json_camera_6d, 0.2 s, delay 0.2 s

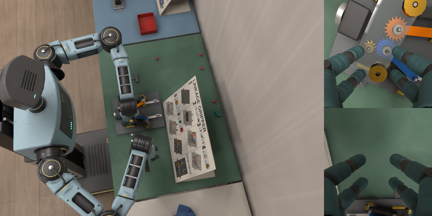R -69 222 1270, 2 39 92, -99 16 -4, 30, tips 18 -23 131, 19 23 131, -19 23 131, -19 -23 131. L -162 44 1388, -9 22 97, 81 -55 20, 35, tips 19 26 131, 19 -25 131, -19 -26 131, -19 25 131. Base. Camera 1371, -2 -37 -93
{"right": {"position": [-0.069, 0.222, 1.270], "rotation": [0.167, 0.908, -0.385, -0.986, 0.163, -0.044], "gripper": 0.030, "thumb": [0.018, -0.023, 0.131], "index": [0.019, 0.023, 0.131], "middle": [-0.019, 0.023, 0.131], "ring": [-0.019, -0.023, 0.131]}, "left": {"position": [-0.162, 0.044, 1.388], "rotation": [-0.575, -0.808, 0.129, 0.813, -0.546, 0.201], "gripper": 0.035, "thumb": [0.019, 0.026, 0.131], "index": [0.019, -0.025, 0.131], "middle": [-0.019, -0.026, 0.131], "ring": [-0.019, 0.025, 0.131]}, "base": [0.000, 0.000, 0.000]}

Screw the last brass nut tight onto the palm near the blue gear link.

{"right": {"position": [-0.069, 0.222, 1.270], "rotation": [0.167, 0.908, -0.385, -0.986, 0.163, -0.044], "gripper": 0.030, "thumb": [0.018, -0.023, 0.131], "index": [0.019, 0.023, 0.132], "middle": [-0.019, 0.023, 0.132], "ring": [-0.019, -0.023, 0.131]}, "left": {"position": [-0.168, 0.053, 1.384], "rotation": [-0.978, -0.170, -0.124, 0.115, -0.925, 0.363], "gripper": 0.035, "thumb": [0.019, 0.026, 0.131], "index": [0.019, -0.026, 0.131], "middle": [-0.019, -0.025, 0.130], "ring": [-0.019, 0.025, 0.131]}, "base": [0.000, 0.000, 0.000]}
